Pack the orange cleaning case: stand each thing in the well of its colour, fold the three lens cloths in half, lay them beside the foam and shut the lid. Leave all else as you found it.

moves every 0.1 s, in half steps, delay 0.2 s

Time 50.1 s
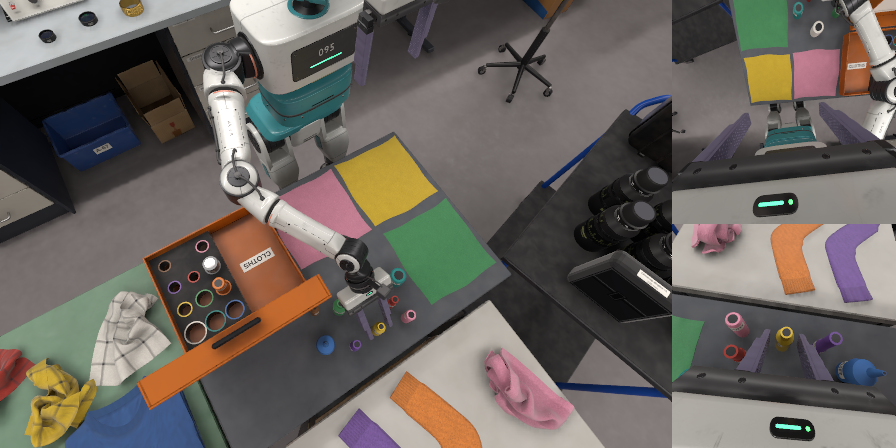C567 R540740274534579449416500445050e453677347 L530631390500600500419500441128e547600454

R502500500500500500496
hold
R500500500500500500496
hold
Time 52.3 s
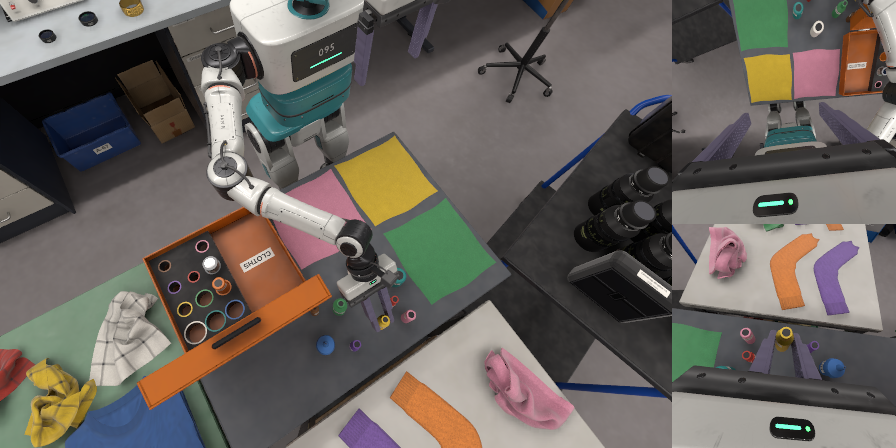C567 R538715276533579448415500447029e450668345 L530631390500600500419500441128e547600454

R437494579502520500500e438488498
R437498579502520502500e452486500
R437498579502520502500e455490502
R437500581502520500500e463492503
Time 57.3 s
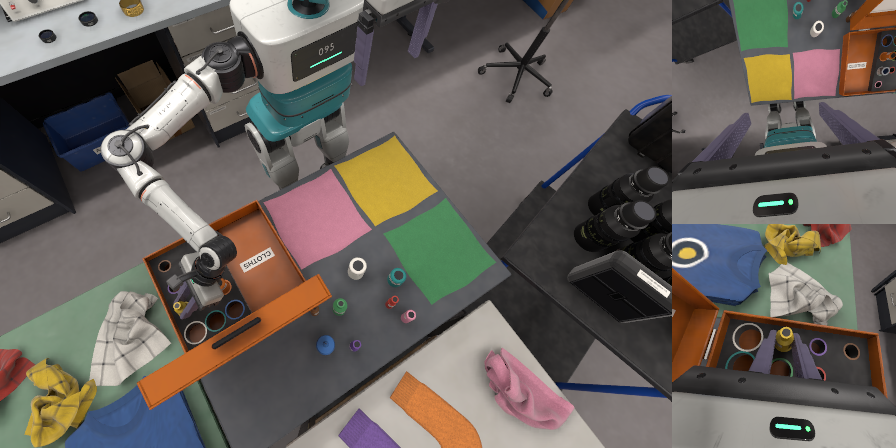C567 R409738285449579466445500584029e391670359 L530631390500600500419500441128e547599455

hold
hold
hold
hold
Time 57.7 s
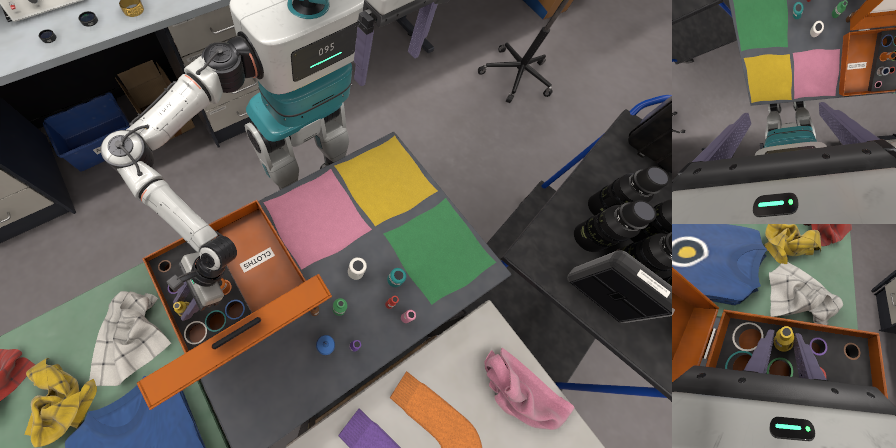C567 R409738285449579466445500584037e391670359 L530631390500600500419500441128e547599455

R498478500
R498454500
R500436502
R506426503
R523426513500498500500
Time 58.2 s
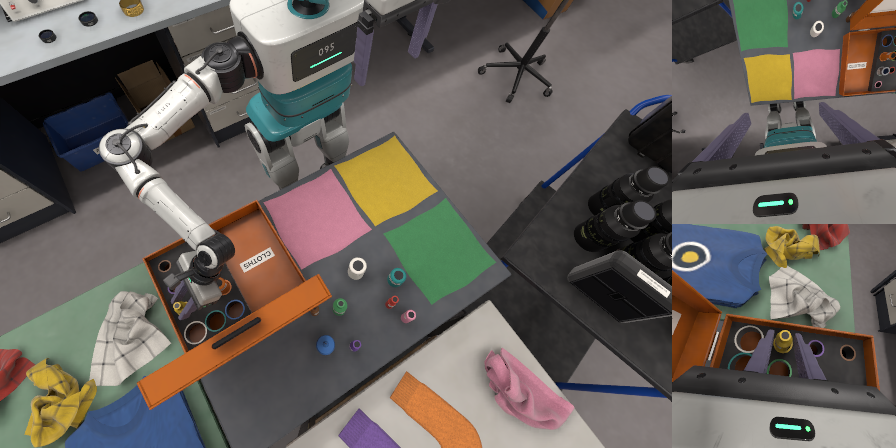C567 R409733285449579466445500584037e390669359 L530631390500600500419500441128e547599455

R545434528500494500504
R565458541502492500500
R580482549502490500506
R586492550502490498500e528492484
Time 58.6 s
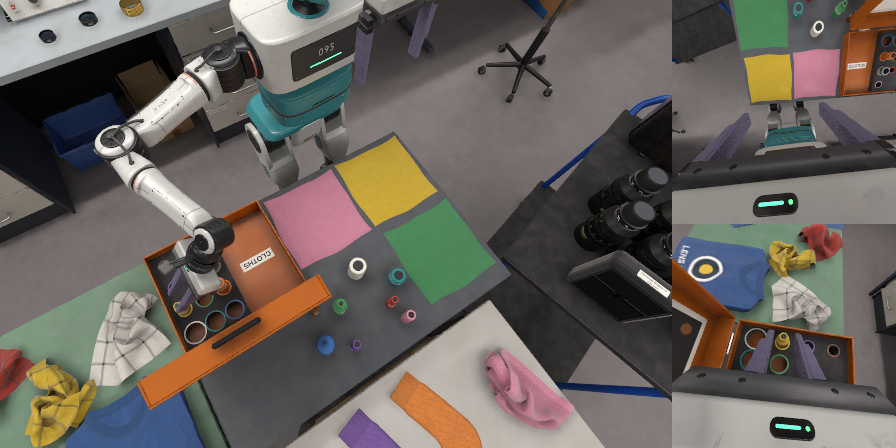C567 R414717288450579465443501582037e390666359 L530631390500600500419500441128e547599455

R586494552502490498500e531490480 Le500502498
R588494554502488498500
R588494554502488498505
R588494552502490498500e548488476
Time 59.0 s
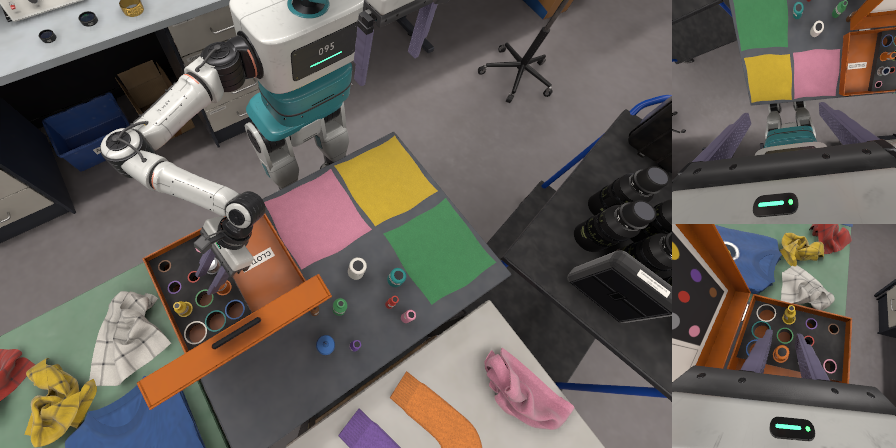C567 R432714299454580462437500577043e395665356 L530631390500600500419500441128e547599455

R588494552504490499500e558470475
R588492552504488499500e557458479
R586492554502488498504e561450484
R586494554503490496500e566444488
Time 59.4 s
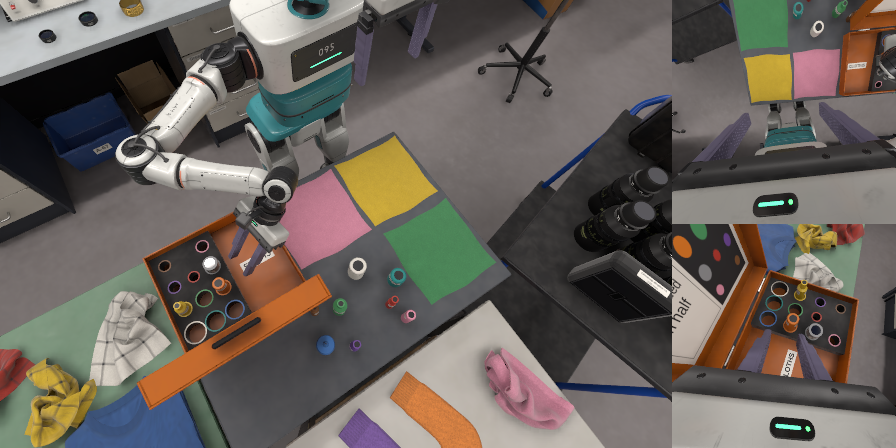C567 R452713310458581459430500572048e406661350 L530631390500600500419500441128e547600454

R588494550503490496500e573438493
R593494542502488498500e583438499
R596496535504488499503e588436507
R598498521504488497500e589444514
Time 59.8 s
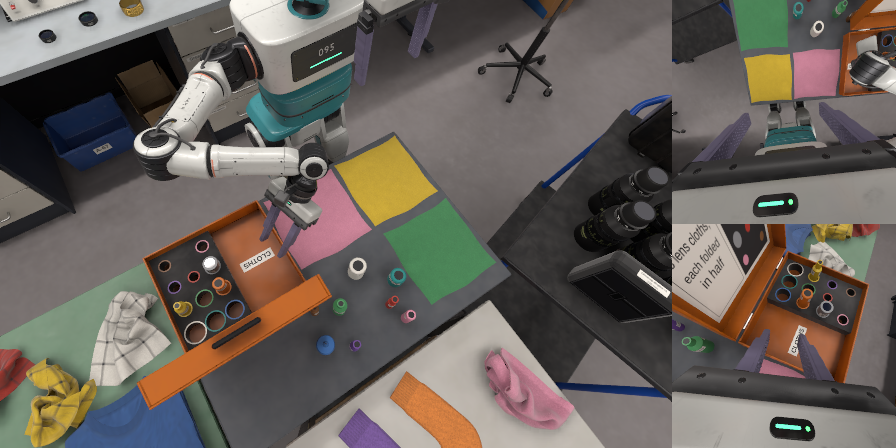C567 R471711322463582457424500565052e421649347 L530631390500600500419500441128e547600454

R600500505503488496500e585468513
R600504489503488496500
R600506477502488498500
R597508466502488498500
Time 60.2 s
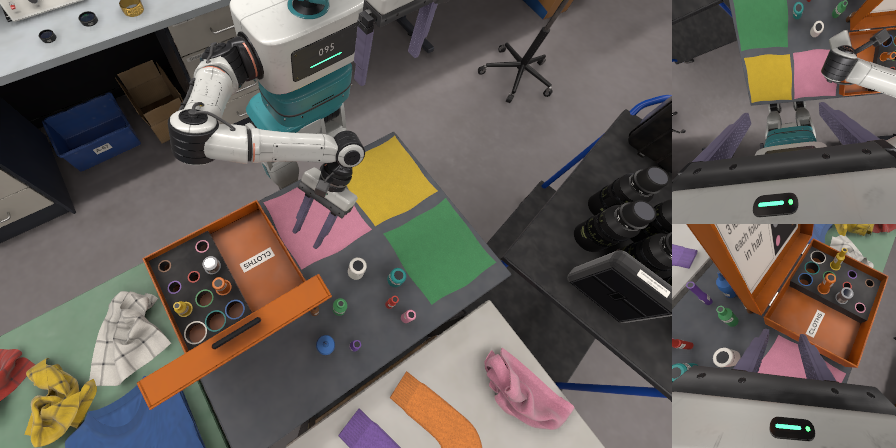C567 R492711326467583455419500558055e441638350 L530631390500600500419500441128e547600454

R589510455503488496500
R567514434501490496500
R539518414500492498500
R510522405
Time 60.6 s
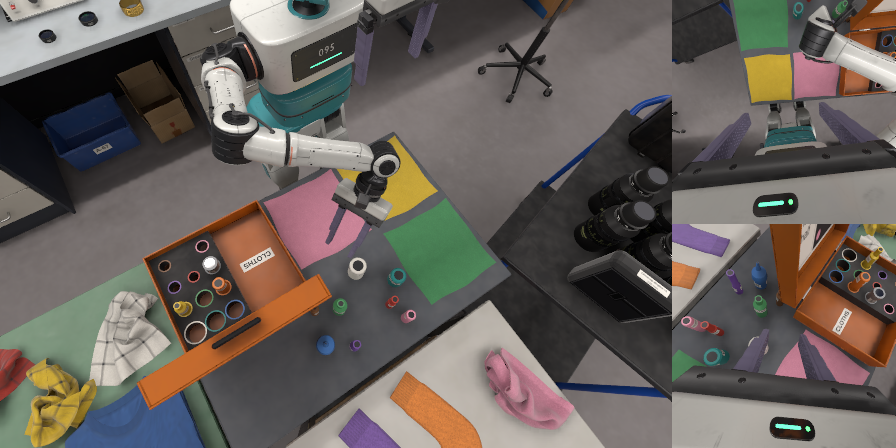C567 R513712319472585455414499552055e458642352 L530631390500600500419500441128e547600454

R488526404
R480534419
R480542439
R483544461
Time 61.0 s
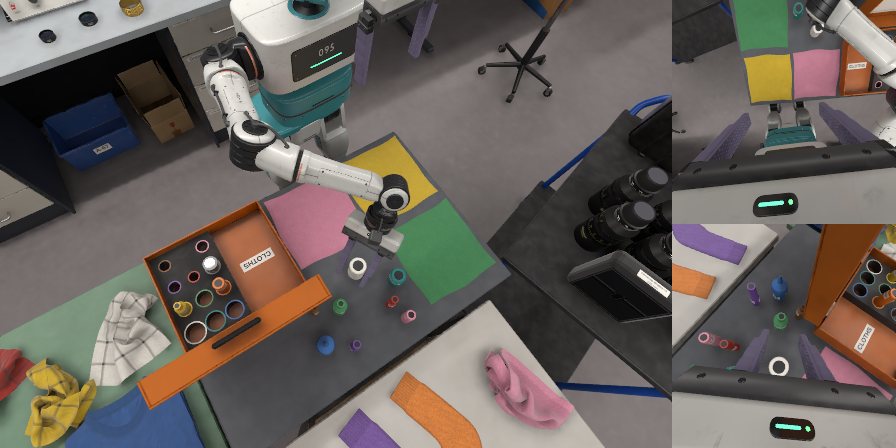C567 R518717300474585455413499549055e464648352 L530631390500600500419500441128e547600454

R489540478
R495524489
hold
hold
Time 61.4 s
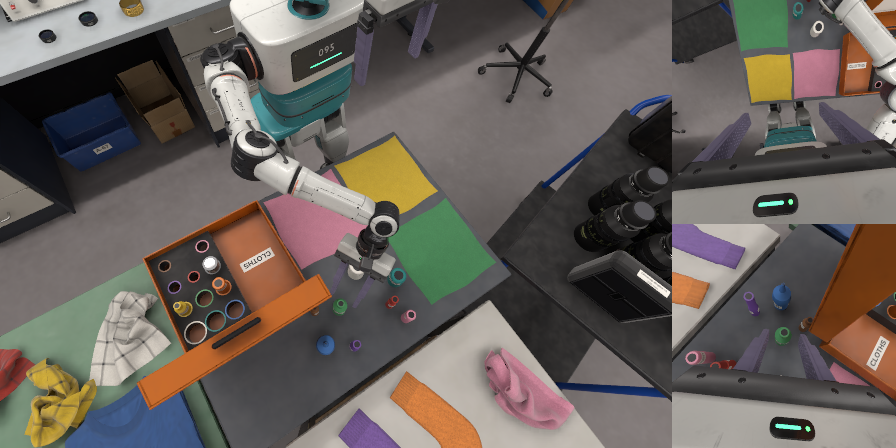C567 R515726291474585454413500549055e464654350 L530631390500600500419500441128e547600454

hold
hold
R497518496
R495536491
R493548489
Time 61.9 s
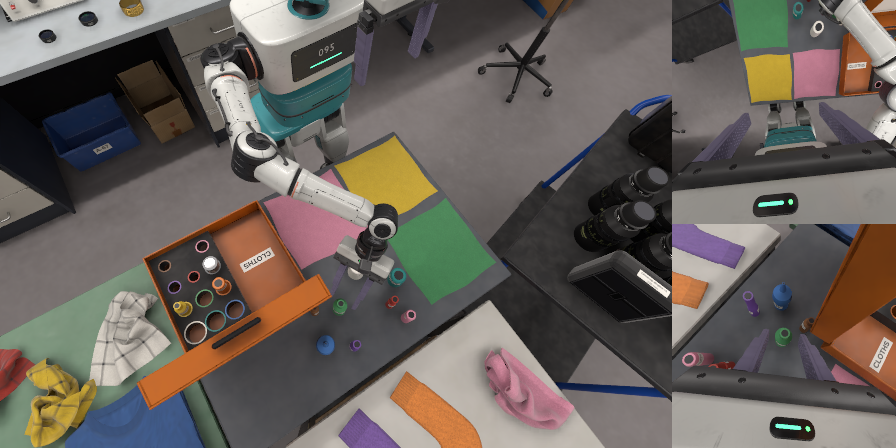C567 R514727291474585454413500549055e464655350 L530631390500600500419500441128e547600454

R494548487
R495540489
R497530492
R499516496
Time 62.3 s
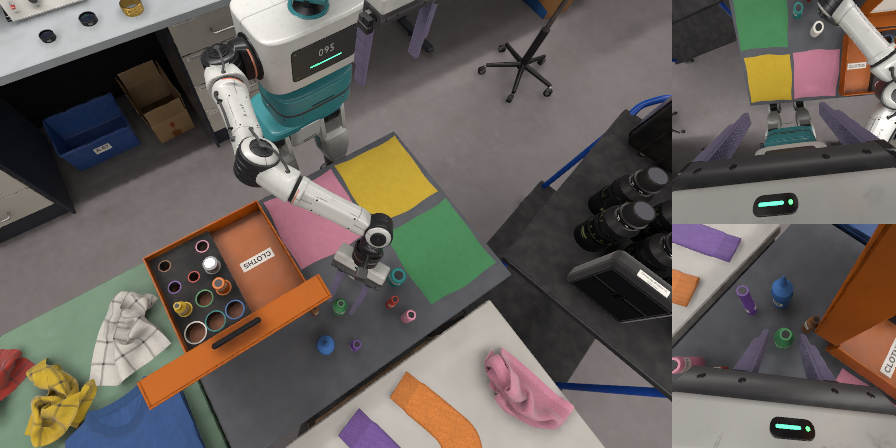C567 R513736288474585454413500549055e464660350 L530631390500600500419500441128e547600454

hold
hold
R500498500500500500496
hold
R500500500
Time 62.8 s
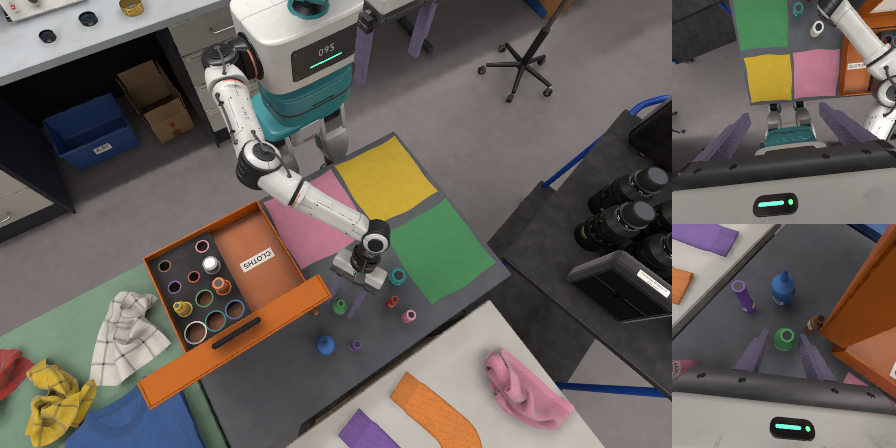C567 R513740287474585454413500549055e465662350 L530631390500600500419500441128e547600454

hold
R500500500500500500496
hold
R500500500500500500496
hold
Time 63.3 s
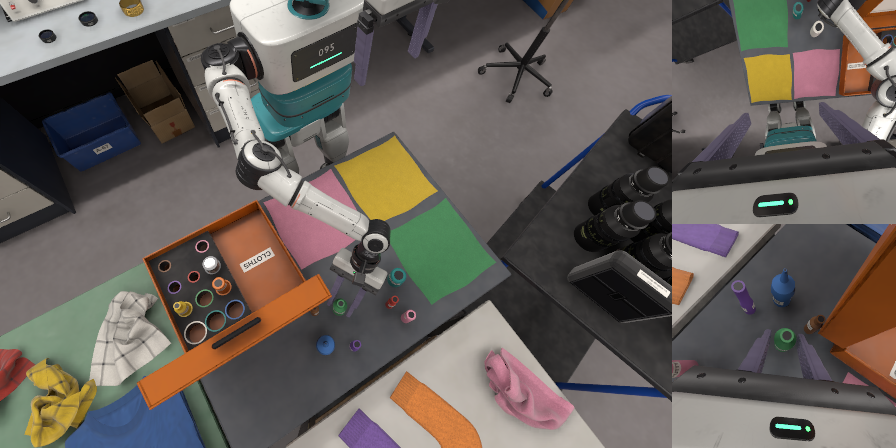C567 R513740287474585454413500549048e465662350 L530631390500600500419500441128e547600454

R500500500500500500496
hold
R500500500500500500496
hold
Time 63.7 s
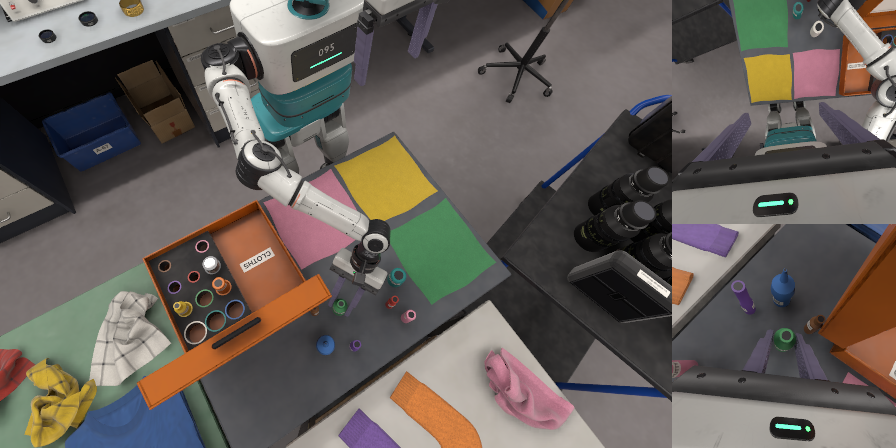C567 R513740287474585454413500549040e465662350 L530631390500600500419500441128e547600454

R500500500500500500496
hold
R500500500500500500496
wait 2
R500480500
R500456500
R500434500
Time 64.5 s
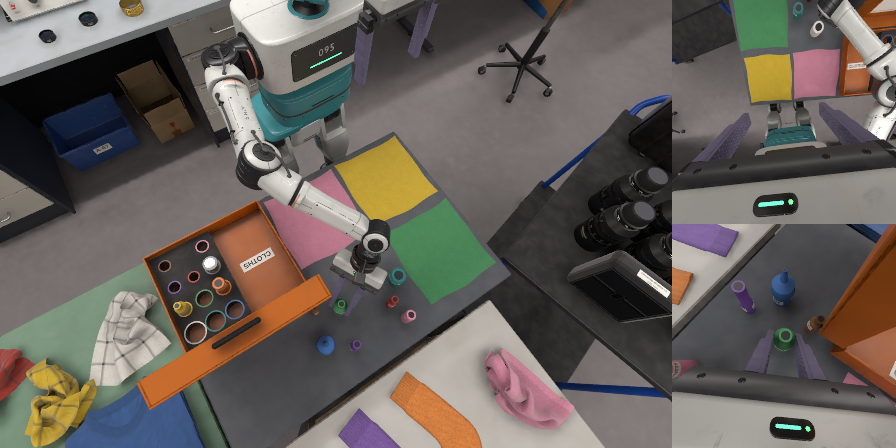C567 R513740287474585454413500549037e465662350 L530631390500600500419500441128e547600454

R499424506
R499422526
R497428550500502500500
R496448574500504500500
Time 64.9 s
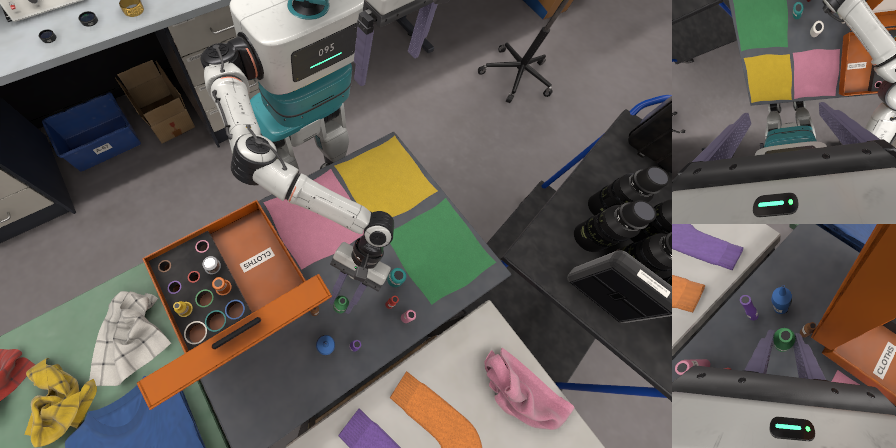C567 R513727288474585454413500549037e463656350 L530631390500600500419500441128e547600454

R494470592500506500500
R485480599502508502500
R469482595502510502500
R447484582502514500500
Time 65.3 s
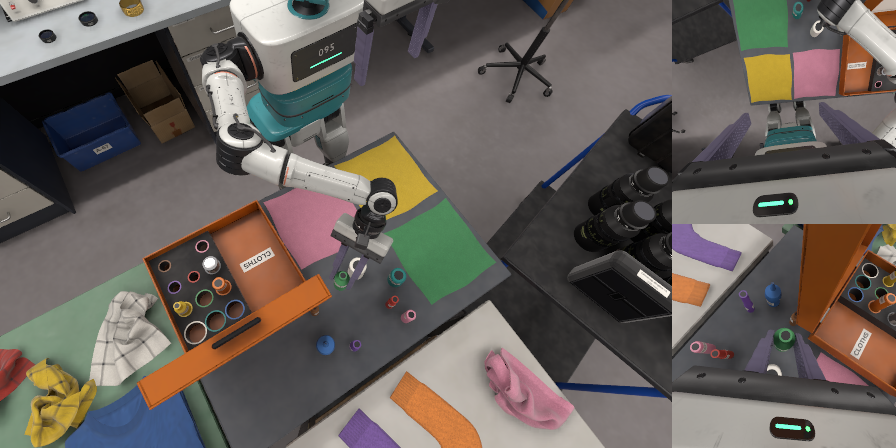C567 R512715306474585454414501551037e456645350 L530631390500600500419500441128e547600454

R425488567502518500500
R411492549502520500500e434482495
R403494534502520500500
R396496521502520502500
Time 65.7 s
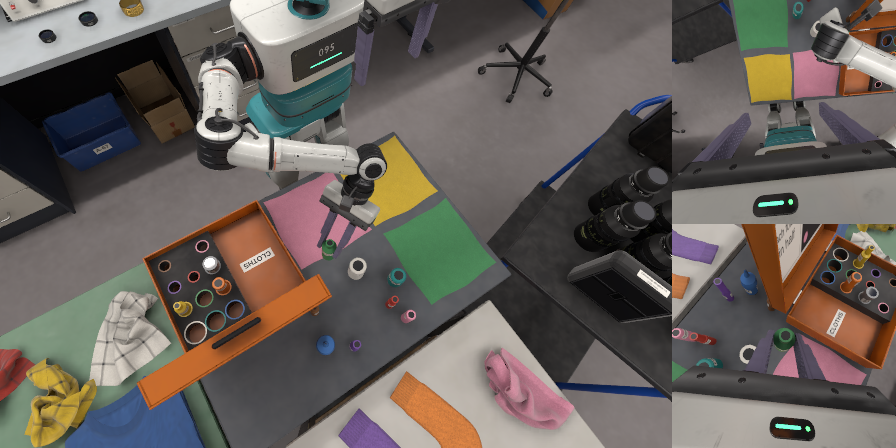C567 R501712321470585456418501558037e448642349 L530631390500600500419500441128e547600454

R394498508502520502500
R396500494502518502500
R398500481502516502500
R403502467500514500500
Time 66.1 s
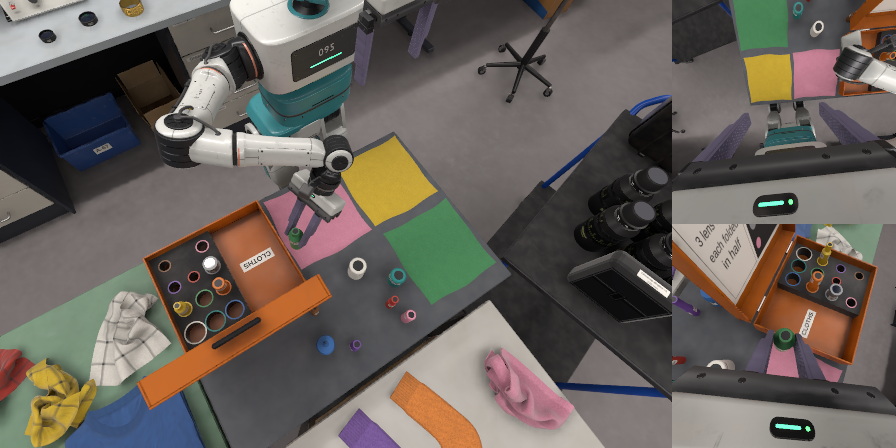C567 R480710326464585461427501569037e430641349 L530631390500600500419500441128e547600454

R409502456500512500500
R412502446500510502500e433518518
R417504443500508502500e443516519
R419506441500508500500e447520519
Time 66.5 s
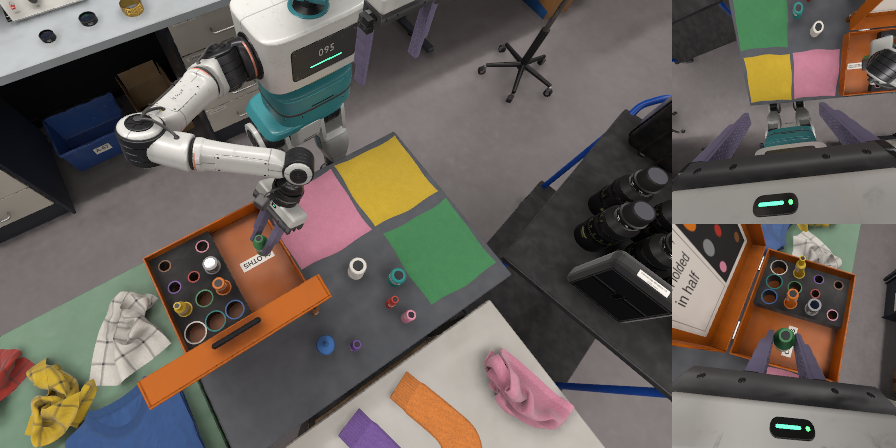C567 R458710319461585466435500576037e411646351 L530631390500600500419500441128e547600454

R419504439498508500500e451522520
R417504439498508502500e461518517
R419506441500508502500
R425514444500508500500
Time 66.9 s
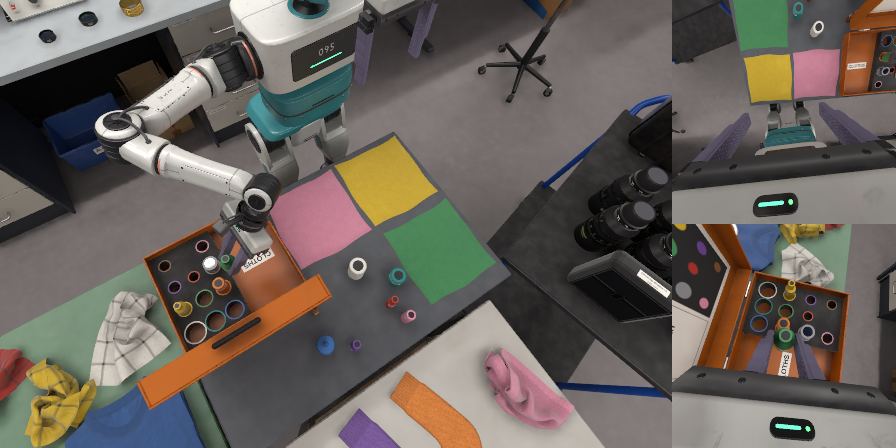C567 R438712305458585469441500581037e397651357 L530631390500600500419500441128e547600454

R432528449498506500500
R456548466
R482564486
R499558496
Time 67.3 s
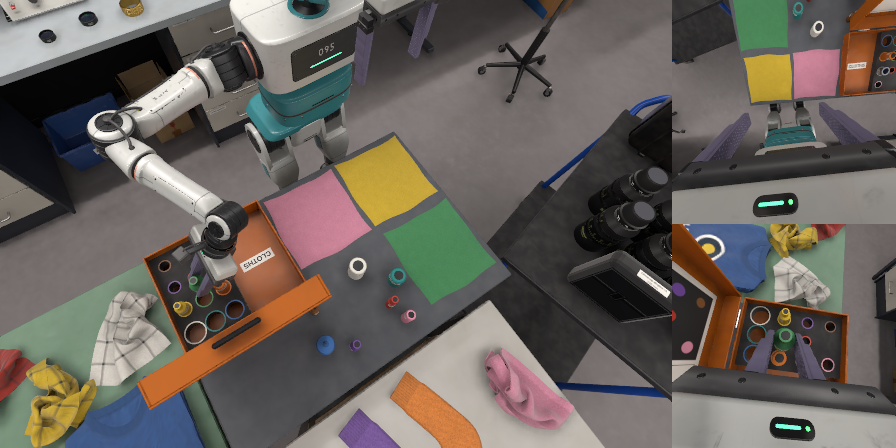C567 R423715294456585471445500584037e393654359 L530631390500600500419500441128e547600454

R502544500
R502524500500500500500
hold
hold
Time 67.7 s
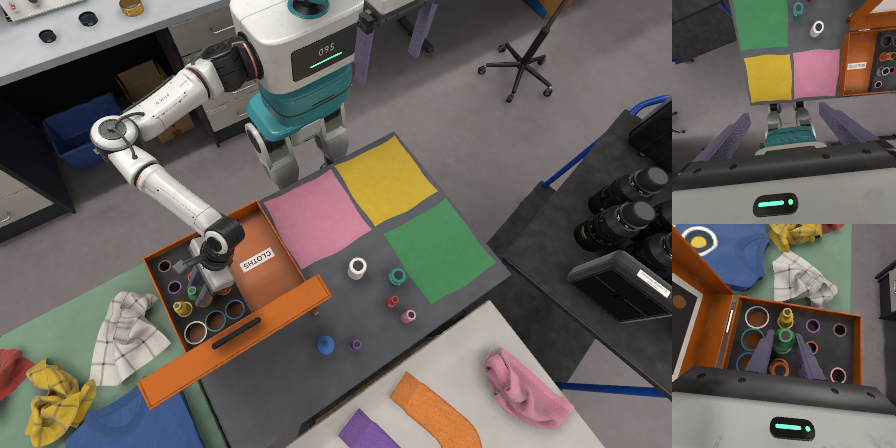C567 R420728292456585471445500584037e393657358 L530631390500600500419500441128e547600454

R500500502
hold
hold
R500504500
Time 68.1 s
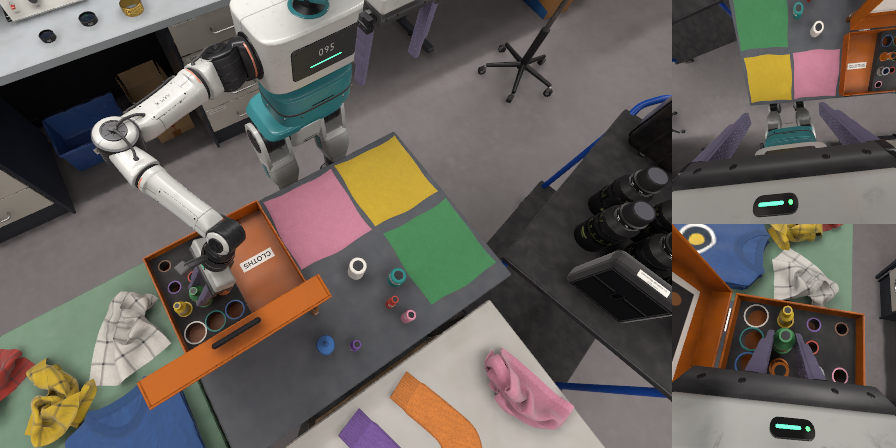C567 R420728292456585471445500584037e393658358 L530631390500600500419500441128e547600454

R498510502
R498516502
R498522502
R500524500
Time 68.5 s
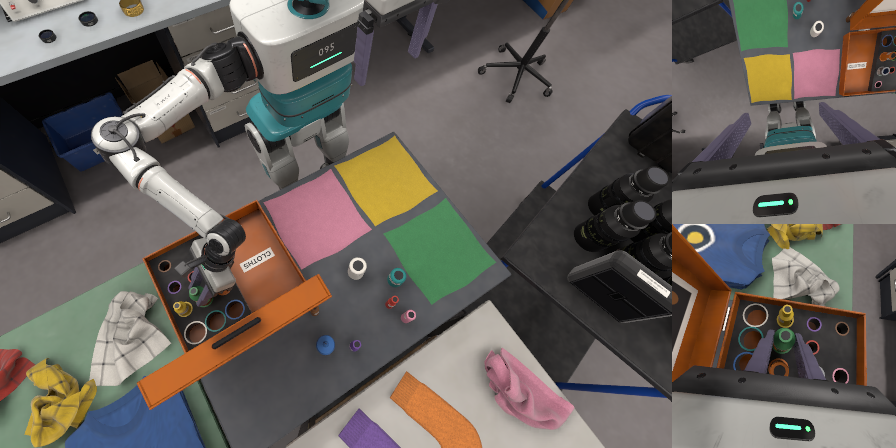C567 R420731293456585471445500584037e392658358 L530631390500600500419500441128e547600454

R500526500
R500524500
R500522500
R500512500
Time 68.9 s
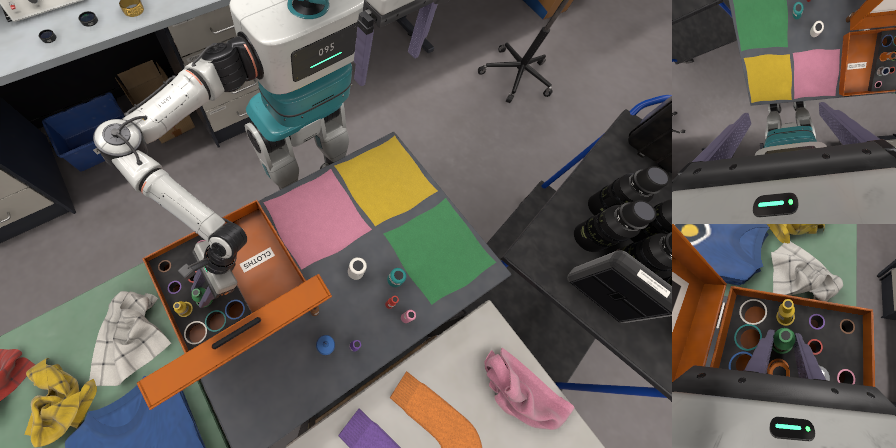C567 R420736293456585471445500584037e393659357 L530631390500600500419500441128e547600454

hold
R502500500
hold
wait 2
R500500500500500500510
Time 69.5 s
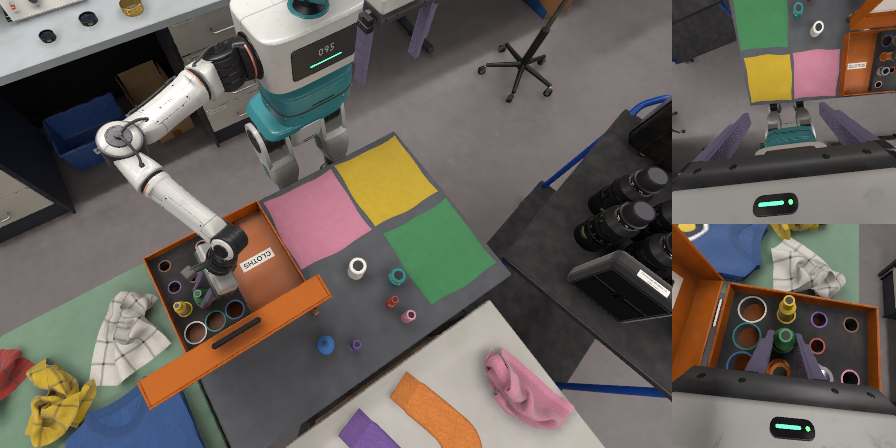C567 R420738293456585471445500584037e394660357 L530631390500600500419500441128e547600454

R500500500500500500508
hold
hold
hold
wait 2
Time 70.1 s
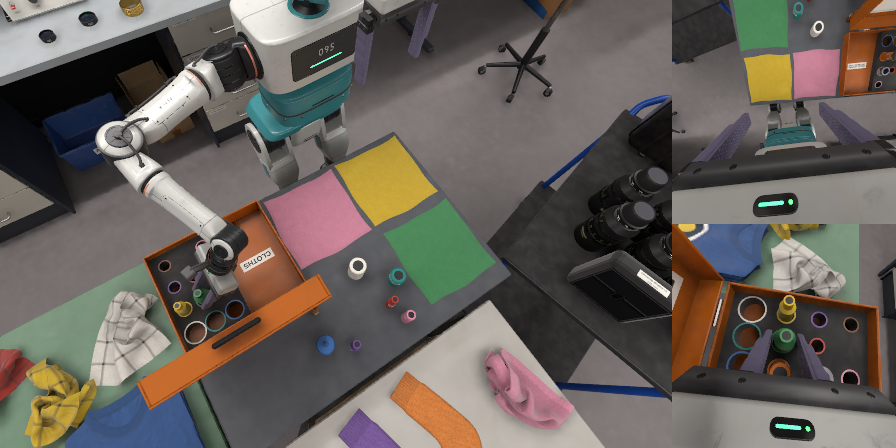C567 R420738293456585471445500584045e394660357 L530631390500600500419500441128e547600454

hold
R500478500
R500456500
R500436500
R502426502
R521424513500496500500
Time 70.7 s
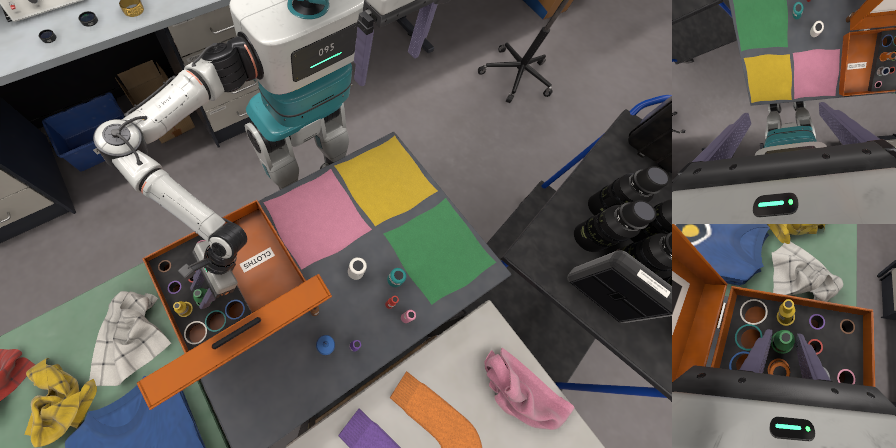C567 R420731293456585471445500583045e392658358 L530631390500600500419500441128e547600454

R545434528498492502500
R568456539497488504500
R581480545497484504500
R586492550497484504500
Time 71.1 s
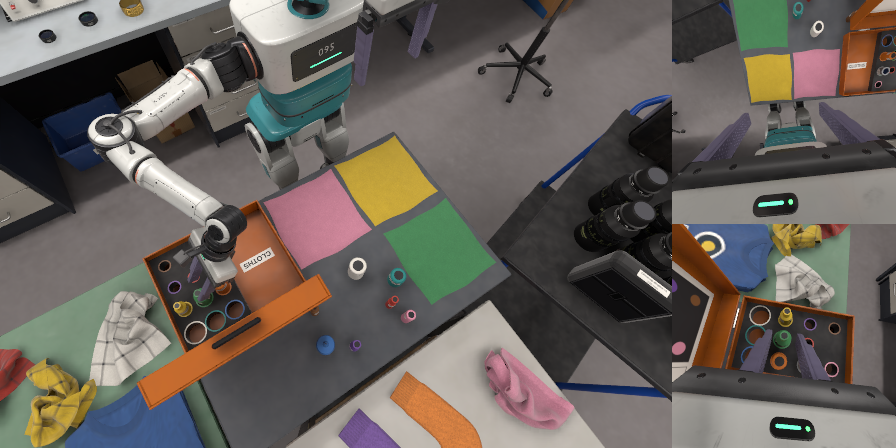C567 R425717296457585469442501582045e392656359 L530631390500600500419500441128e547600454

R586492552497484504500e545474480
R586490550497482504500
R588490550498482502500
R588492552500484502500
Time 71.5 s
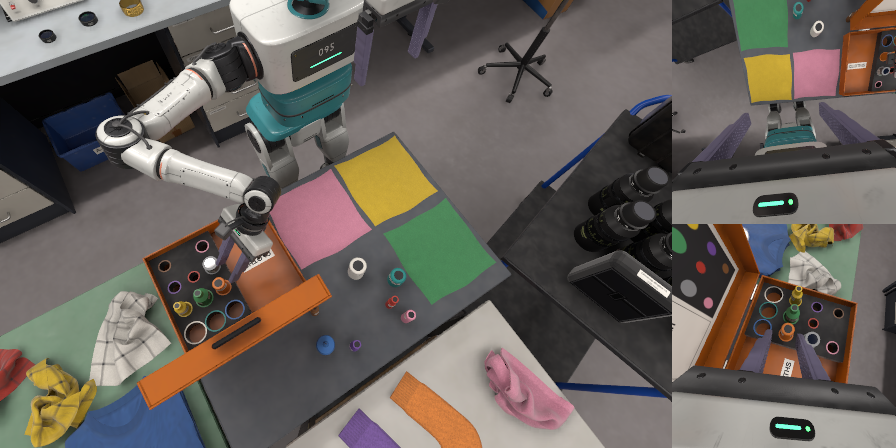C567 R443714306459582461433501574045e400652355 L530631390500600500419500441128e547600454

R588492550500484502500
R589492546498482502500e576472486
R592492540497480504500e584458493
R598492525496478503500e589462497
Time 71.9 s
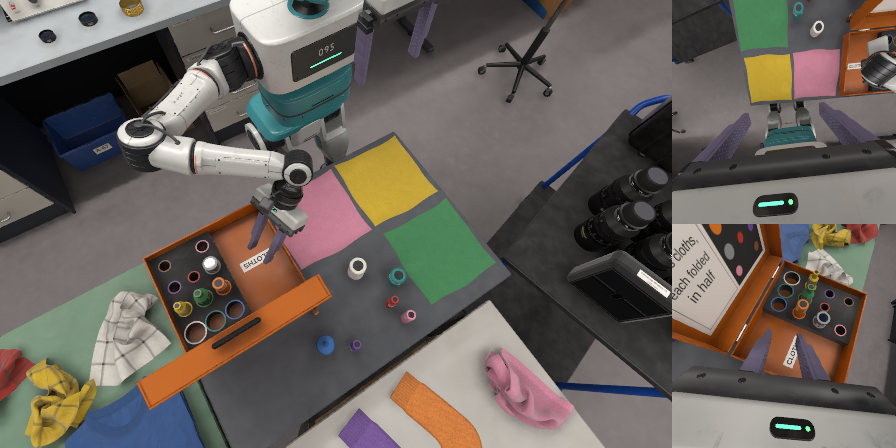C567 R463712317462581455423501564045e414647350 L530631390500600500419500441128e547600454

R602494509496476501500e587478499
R600498489494476501500e579492500
R599500471494474501500e570498503
R596502458494472503500
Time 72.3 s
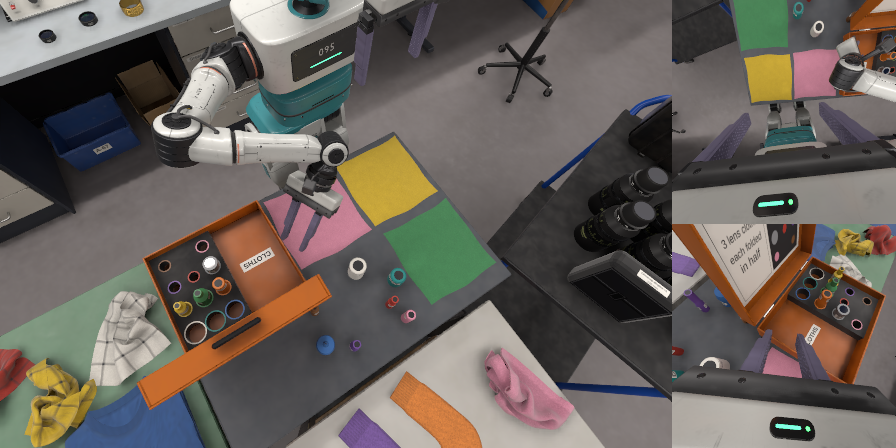C567 R484710323468578446414500551045e433640349 L530631390500600500419500441128e547600454

R592502447492472503500
R590504441492474501500
R587504437492474501500
R578508427492474501500
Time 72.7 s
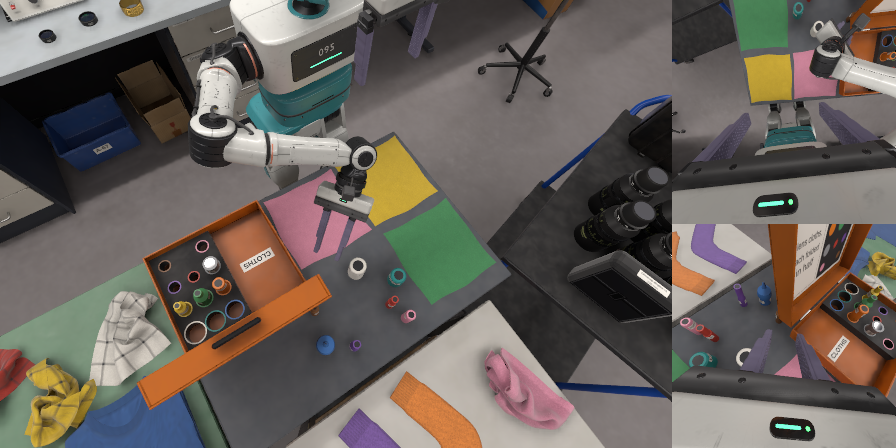C567 R505710314478574437406500533045e448641349 L530631390500600500419500441128e547600454

R565512418492476501500
R542518409492482499500e518524498
R521524402492486499500e508522497
R503526402494490499500e501532492
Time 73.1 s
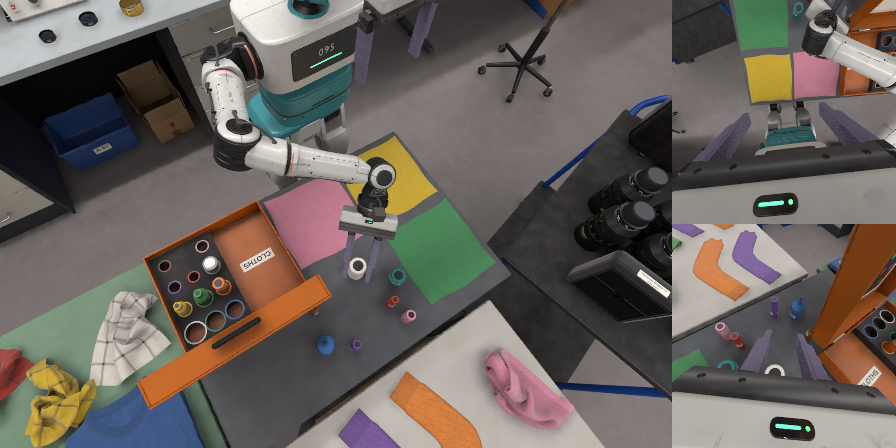C567 R523712299488571430401499516045e458646350 L530631390500600500419500441128e547600454

R492530404496492499500e499534492
R491536416496494499500e503536494
R490542434
R494544457
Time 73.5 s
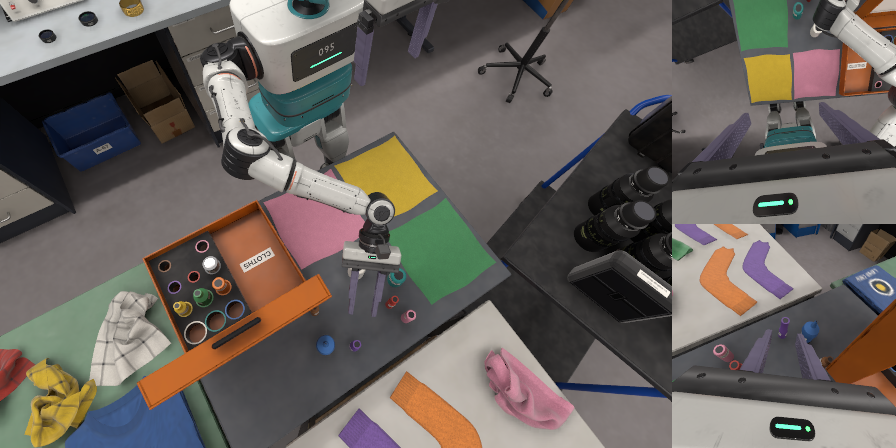C567 R525718279494568427400500508045e460652349 L530631390500600500419500441128e547600454

R495538473
R496522487
hold
hold
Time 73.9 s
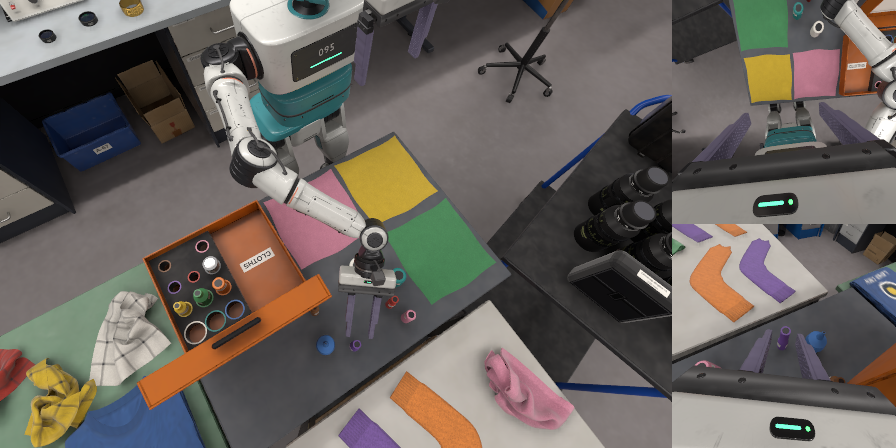C567 R524727269495567426400500507045e463660349 L530631390500600500419500441128e547600454

hold
hold
R499516492
R498532484
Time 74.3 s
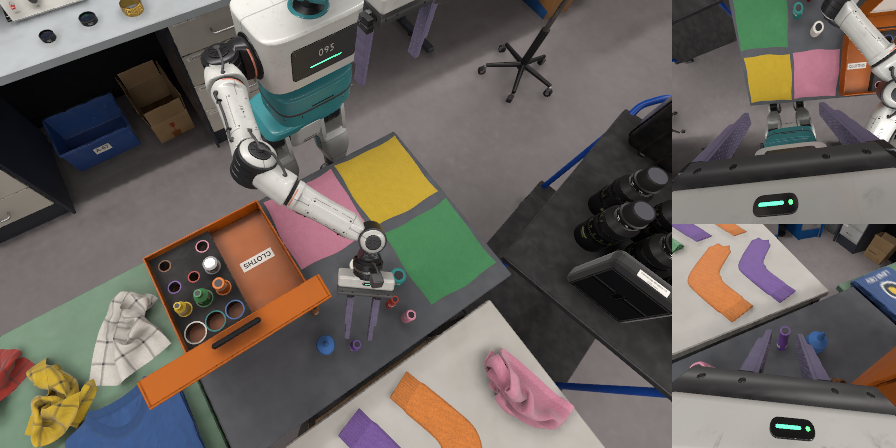C567 R524728268495567426400500507045e463660349 L530631390500600500419500441128e547600454

R498542482
R498540482
R500534484
R500526488
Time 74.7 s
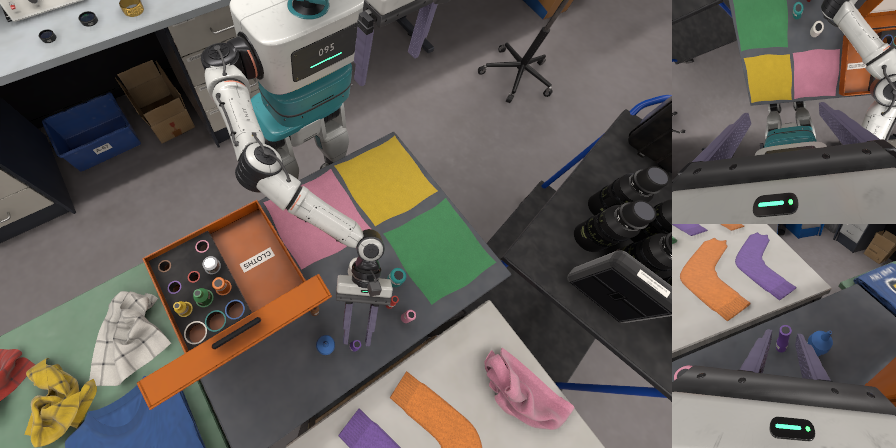C567 R523735265495567426400500507045e465664350 L530631390500600500419500441128e547600454

R501514494
hold
hold
R498500500500500500496
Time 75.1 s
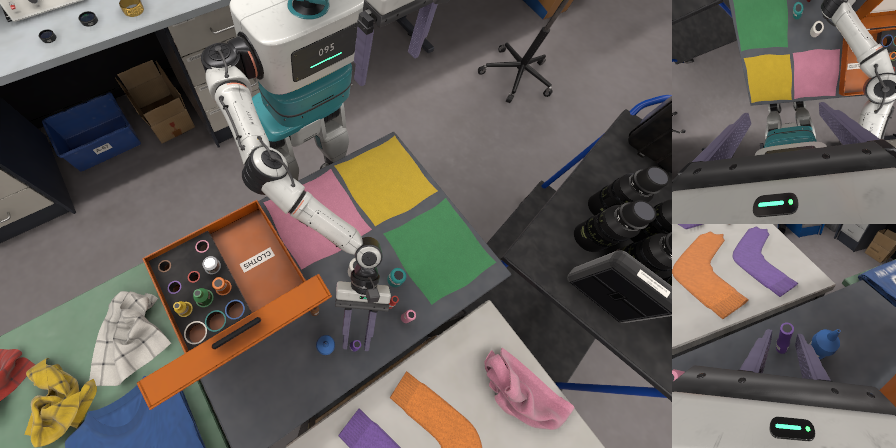C567 R523739263495567426400500507045e467669351 L530631390500600500419500441128e547600454

R498500500
hold
hold
R500500500500500500496
hold
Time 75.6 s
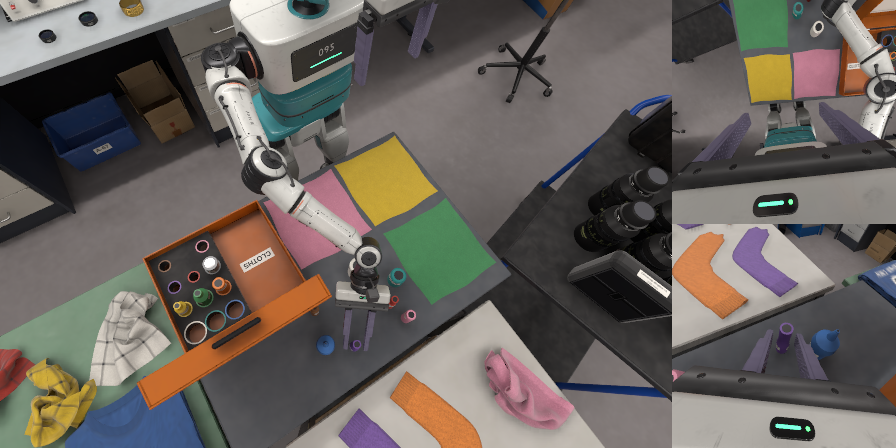C567 R523739263495567426400500507041e467669351 L530631390500600500419500441128e547600454

R500500500500500500496
hold
R500500500500500500496
hold
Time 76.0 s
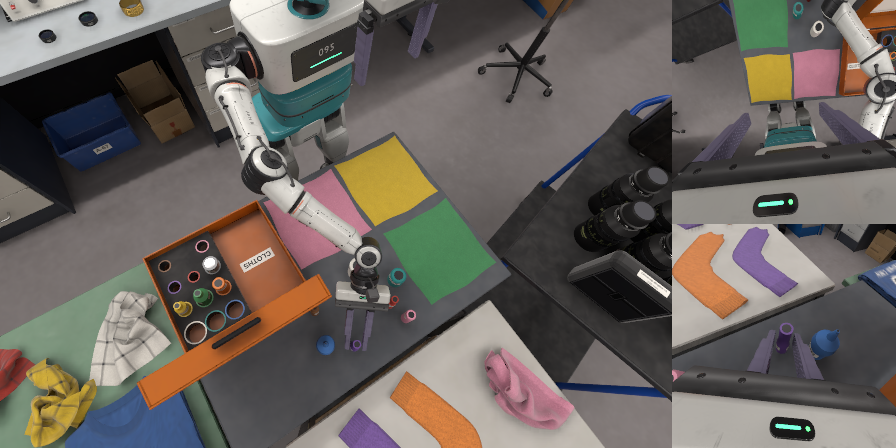C567 R523739263495567426400500507033e467669351 L530631390500600500419500441128e547600454

R500500500500500500496
hold
R500500500500500500496
hold
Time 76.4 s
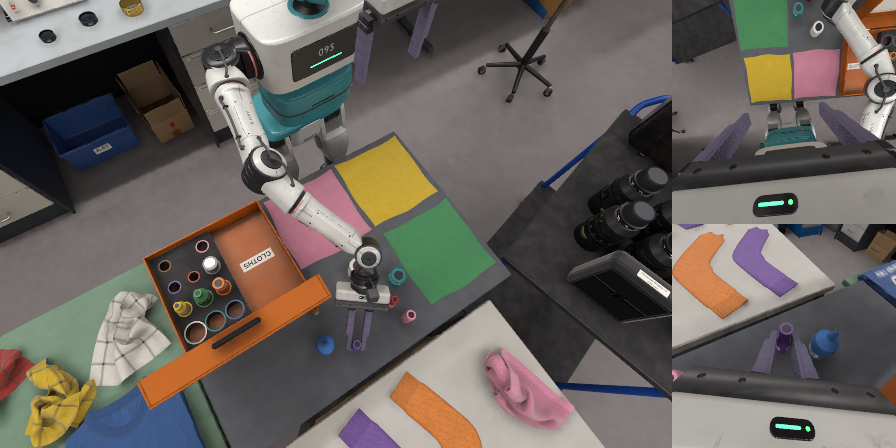C567 R523739263495567426400500507025e467669351 L530631390500600500419500441128e547600454

R500502500500500500496
R500502500500500500506
hold
hold
R500480500
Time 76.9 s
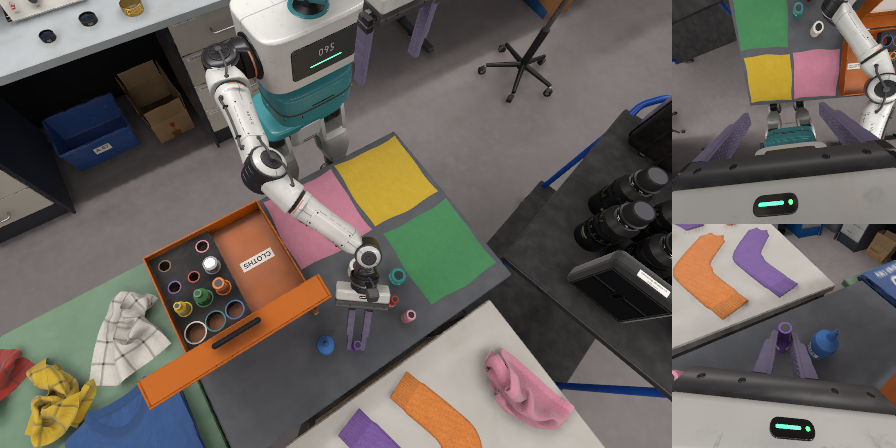C567 R523739263495567426400500507024e467669351 L530631390500600500419500441128e547600454

R500458500
R500434500
R500422502
R498414512
